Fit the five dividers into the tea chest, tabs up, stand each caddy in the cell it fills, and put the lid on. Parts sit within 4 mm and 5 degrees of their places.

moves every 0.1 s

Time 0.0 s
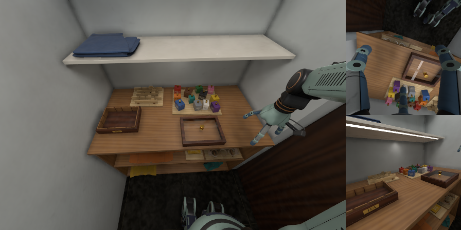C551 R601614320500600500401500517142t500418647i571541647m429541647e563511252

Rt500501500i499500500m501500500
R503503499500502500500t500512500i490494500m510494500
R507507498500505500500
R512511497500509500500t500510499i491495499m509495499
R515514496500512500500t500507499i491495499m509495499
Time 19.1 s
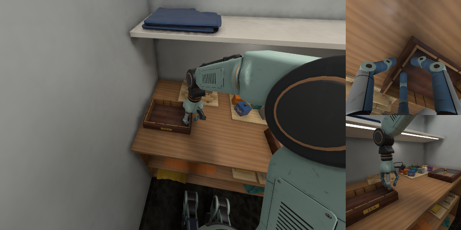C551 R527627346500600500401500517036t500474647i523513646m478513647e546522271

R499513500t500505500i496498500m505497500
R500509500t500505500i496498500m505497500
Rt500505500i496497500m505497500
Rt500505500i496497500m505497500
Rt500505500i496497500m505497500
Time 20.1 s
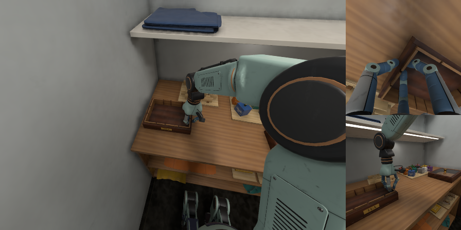C551 R527630346500600500401500517019t500480647i512508648m485509646e546523273

Ri494496499
Ri494495499
R504500498
R509500495t500507497i494495496m505497498
R514500493t500515493i484488488m516491491
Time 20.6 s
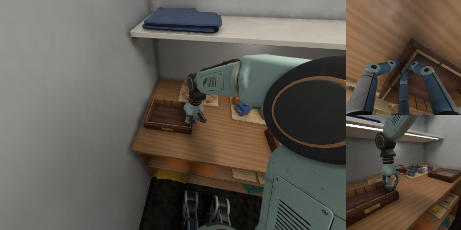C551 R528630345500600500401500517016t500482647i507509648m485510646e547523272

R518500491t500522488i476481478m525484482
R522500489t500522488i477480478m523484483
R525500486t500522487i479481480m519484485
R529499484i480480481m518484486
R532499483
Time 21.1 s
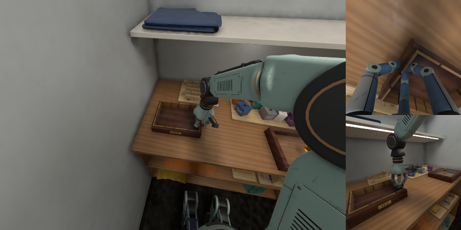C551 R541630338500600500401500517008t500485645i502508645m492509644e551519267

R534500482
R534500482
R535500481
R535500481i481479481m518482486
R535500481
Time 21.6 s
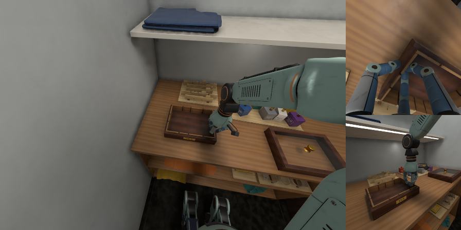C551 R558630328499600501401499517008t500485645i502509645m492509644e556515259

R535500481
R535500481
R535500481i481478481m517482485
R535500482
R536500482
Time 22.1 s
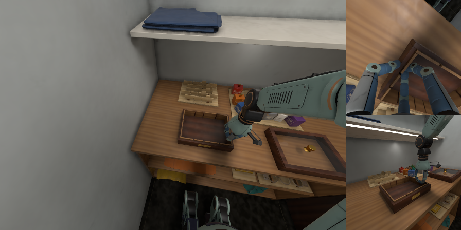C551 R576630319499600501401499517008t500485645i502508645m492508644e559512253

R536500483
R536501484t500523487i482478481m516482486
R536500485t500522487
R537500485
R537501486
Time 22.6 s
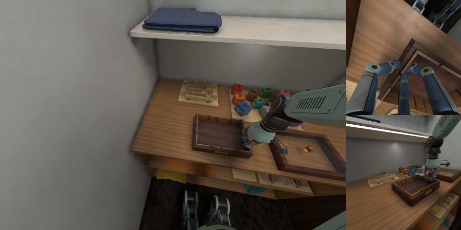C551 R595630310499600500401499517008t500485645i502508645m492508644e562512251

R537500486
R536500486
R534501487i483477482m515481486
R529501489
R526500490
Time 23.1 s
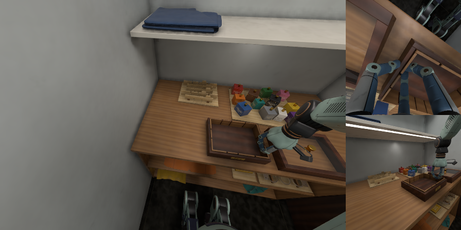C551 R611630303499600500401499517008t500484645i502508645m492508644e567513252

R522500492
R519501493
R514501495
R510500497t501523487i484477483m514481487
R506500498
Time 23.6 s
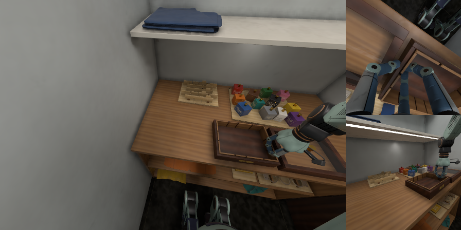C551 R618630301499600500401499517008t500484645i503508645m492508644e569513252

hold
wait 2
Rt501518490i485485487m512489491
Rt500507497i496494497m504495498
Rt500499500i501500500m499501500
Rt500497500i503501500m497501500
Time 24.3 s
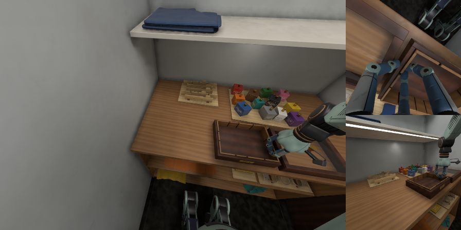C551 R618630300500600500401500517010t500483646i503508645m491509645e569513252

Rt500495500i504502500m496502500
Rt500485500i522509500m485506501
Rt500482501i525510500m483507502
Rt500482501i518505501m488504502
Rt500487500i507501501
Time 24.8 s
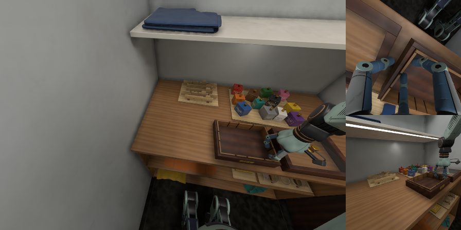C551 R618630300500600500401500517042t500469646i523516646m477515646e569513252

R501500500t500491500i502498501
Ri502498501
Rt500498501i502498501
Rt500500501i503498501
Rt500502501
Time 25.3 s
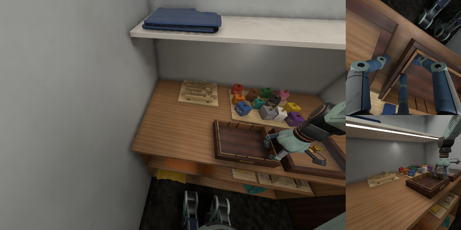C551 R619630301500600500401500517050t500460646i525515647m474515647e569514252

Rt500504501
Rt500508500
Rt500508500i503499500
hold
R500499500
